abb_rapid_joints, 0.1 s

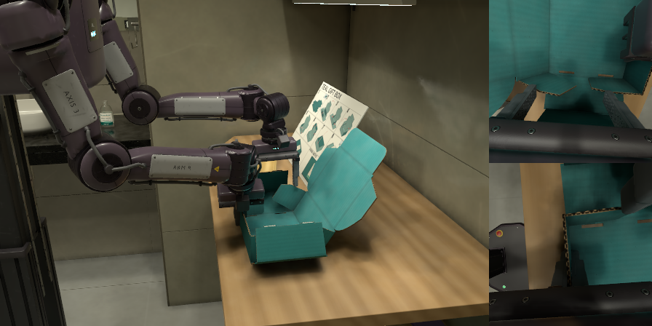R joints 11 -6 -26 67 -43 -64 -23, 419 81 18, 0 34 -94, 100 2 1, 3. L joints 19 -1 -3 73 -50 -90 -36, 523 137 89, 3 0 -100, -100 -1 -3, 97. Torso joints 933. Base. Camera 318 -960 556, 10 93 -34, 99 -12 -3
T_ROB_R: MoveAbsJ [11.3,-5.9,-26.1,66.9,-43.1,-63.9,-23.0], vmax, fine, tool0;
T_ROB_R: g_MoveTo 2.7;
T_ROB_L: MoveAbsJ [18.7,-1.5,-3.3,73.4,-49.7,-90.4,-35.8], vmax, fine, tool0;
T_ROB_L: g_MoveTo 96.9;
Set_torso [932.6];
Set_base [0.0,0.0,0.0];

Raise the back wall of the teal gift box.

T_ROB_R: MoveAbsJ [11.6,-6.0,-26.3,65.5,-42.4,-63.2,-23.4], vmax, fine, tool0;
T_ROB_R: g_MoveTo 0.0;
T_ROB_L: MoveAbsJ [15.5,-2.5,-1.8,75.9,-50.9,-92.0,-35.7], vmax, fine, tool0;
T_ROB_L: g_MoveTo 83.0;
Set_base [0.0,-0.1,0.0];
